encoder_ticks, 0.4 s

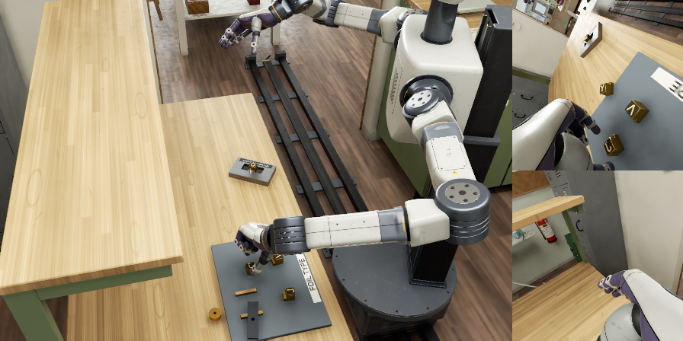R joints 75 41 -53 119 -132 82 -67, 584 -78 265, 33 70 -64, 88 -47 -6, 96, tips 15 -12 123, 21 106 124, 4 106 125, -13 107 122, -28 104 102. L joints 55 98 -69 94 132 -51 -98, 451 531 50, 35 14 -93, -37 93 0, 26, tips 15 -18 125, 15 -75 125, 7 -43 74, -9 -40 65, -21 -39 59. Torso joints 585. Base. Camera 326 1281 1004, 11 -74 -66, -99 -15 0
2902,2515,1447,3400,550,2977,1289,96,15,-12,123,21,106,124,4,106,125,-13,107,122,-28,104,102,2677,3168,1267,3117,3552,1466,937,26,15,-18,125,15,-75,125,7,-43,74,-9,-40,65,-21,-39,59,585,0,0,2048

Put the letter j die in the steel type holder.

2902,2515,1447,3401,550,2977,1289,96,15,-12,123,21,106,124,4,106,125,-13,107,122,-28,104,102,2667,3162,1248,3114,3563,1489,914,17,15,-25,125,15,-68,125,7,-43,74,-9,-40,65,-21,-39,59,585,0,0,2048
